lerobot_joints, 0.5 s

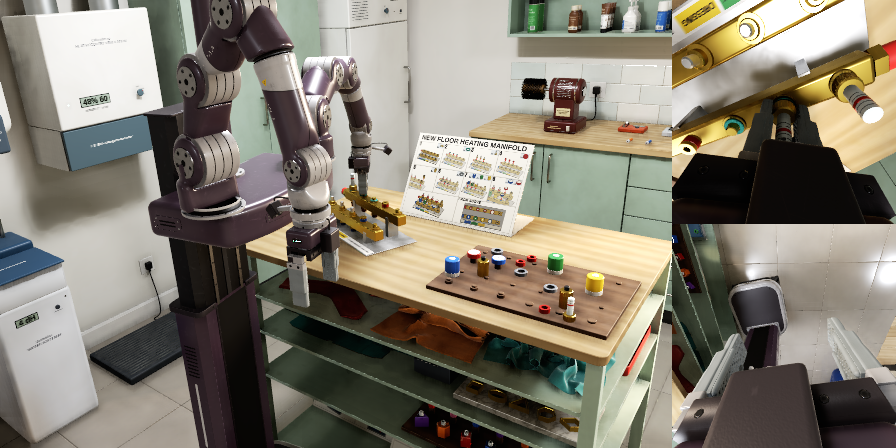R joints 13 15 18 128 0 18 -13, 329 -248 269, 0 0 -100, 0 -100 0, 94. L joints 101 59 24 60 0 37 101, -37 670 120, 0 1 -100, -38 92 1, 26. Torso joints 908. Base. Camera 838 -1041 759, -47 80 -37, 88 48 -6
{"right_j1.pos": 12.6, "right_j2.pos": 15.3, "right_j3.pos": 18.1, "right_j4.pos": 128.3, "right_j5.pos": 0.0, "right_j6.pos": 18.3, "right_j7.pos": -12.6, "right_grip.pos": 100, "left_j1.pos": 101.3, "left_j2.pos": 58.8, "left_j3.pos": 24.1, "left_j4.pos": 60.0, "left_j5.pos": -0.1, "left_j6.pos": 36.6, "left_j7.pos": 101.1, "left_grip.pos": 28, "t1.pos": 908.4, "forward.pos": 0.0, "left.pos": 0.0, "turn_left.pos": 0.0}

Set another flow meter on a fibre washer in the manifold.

{"right_j1.pos": 12.5, "right_j2.pos": 15.2, "right_j3.pos": 18.1, "right_j4.pos": 128.4, "right_j5.pos": 0.0, "right_j6.pos": 18.4, "right_j7.pos": -12.4, "right_grip.pos": 100, "left_j1.pos": 101.4, "left_j2.pos": 59.2, "left_j3.pos": 24.1, "left_j4.pos": 59.8, "left_j5.pos": -0.4, "left_j6.pos": 36.4, "left_j7.pos": 39.3, "left_grip.pos": 0, "t1.pos": 908.2, "forward.pos": -0.1, "left.pos": 0.0, "turn_left.pos": 0.0}
